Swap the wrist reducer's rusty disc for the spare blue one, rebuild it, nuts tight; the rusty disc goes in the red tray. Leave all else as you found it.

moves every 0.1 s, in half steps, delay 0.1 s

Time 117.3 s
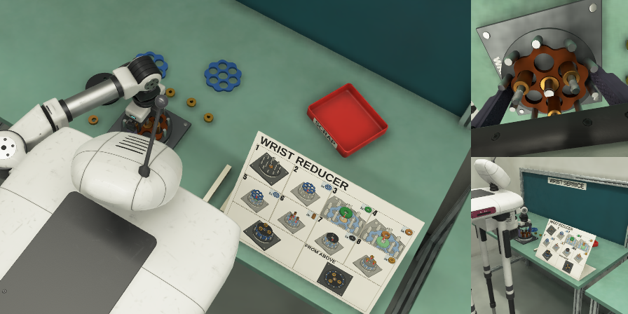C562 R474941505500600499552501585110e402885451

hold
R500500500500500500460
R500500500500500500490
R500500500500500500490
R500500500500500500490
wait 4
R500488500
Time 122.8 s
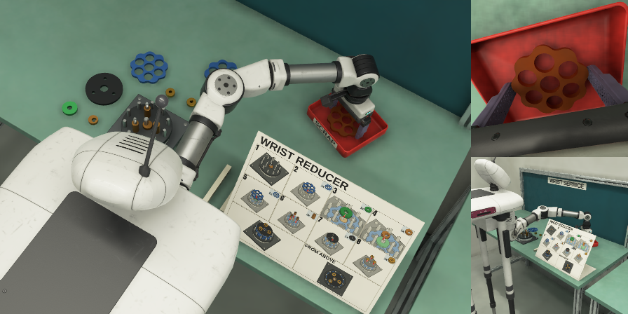C562 R606949517500600499443501582103e519881494

R500504500
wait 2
R500502500498500499510
R500500500
hold
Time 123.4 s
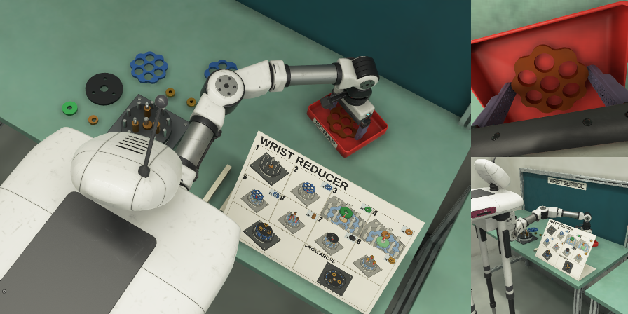C562 R606950517500600500443500582103e519882494

hold
hold
hold
hold
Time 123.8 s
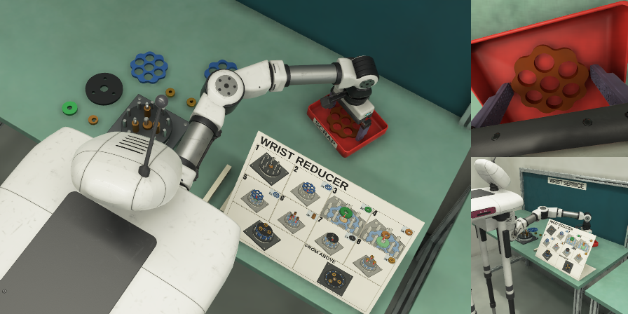C562 R606950517500600499443501582110e519882494

hold
R498470499500510500500
R491440504500524500500
R462428517502550499500
R432436529501572498500
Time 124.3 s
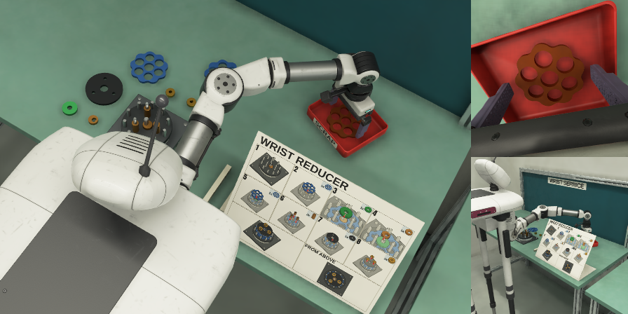C562 R606943517500600499450501587110e518879494

R410456540500578500500
R399478543500574500500
R394492546500570500500
R394498546499568502500
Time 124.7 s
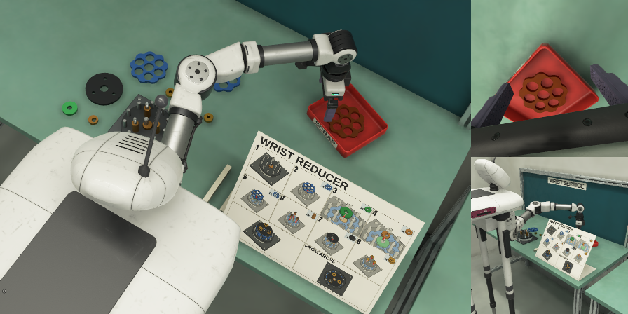C562 R588934525501600500503500600110e500874499

R394500546499566502500
R394500546500566500500
R394500546500566500500
R394500546500566500500
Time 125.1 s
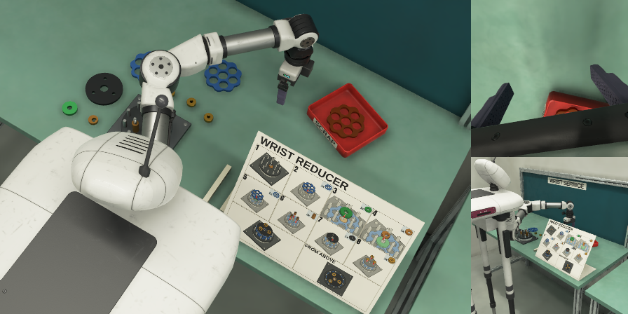C562 R565933535500600499551500586110e480875501

R394502546500566500500
R392504545500566500500
R394510546502570501500
R401518543501570502500
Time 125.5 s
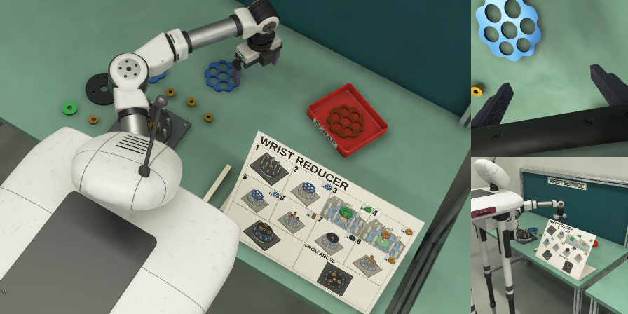C562 R541934545501600499586500551110e463877499

R427530532499562502500
R455536519500548500500
R481526509500526500500
hold
